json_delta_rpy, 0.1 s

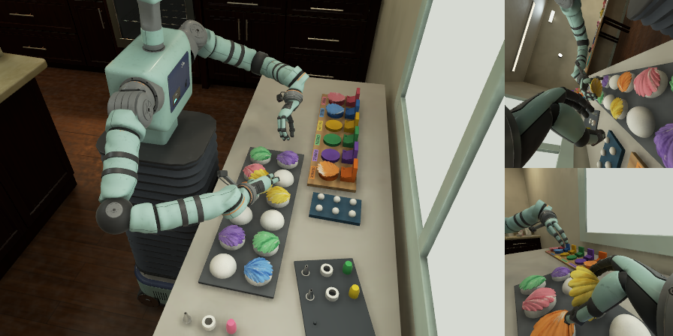R 394 -200 977, -20 75 -63, 88 42 22, 71, tips 13 -4 104, 18 79 105, 4 81 105. L 455 -10 1023, 29 -44 -85, 37 87 -32, 34, tips 13 -16 104, 18 -62 105, 3 -62 105. Base. Camera 560 -1071 1811, -16 73 -66, 98 21 -1

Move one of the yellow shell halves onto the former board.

{"right": {"position": {"x": 4.5, "y": 25.8, "z": 1.3}, "rotation": {"roll": 4.1, "pitch": 2.4, "yaw": -1.2}, "grip": 0.70}, "left": {"position": {"x": -7.7, "y": 1.4, "z": 2.7}, "rotation": {"roll": -5.5, "pitch": 3.0, "yaw": 3.2}}}
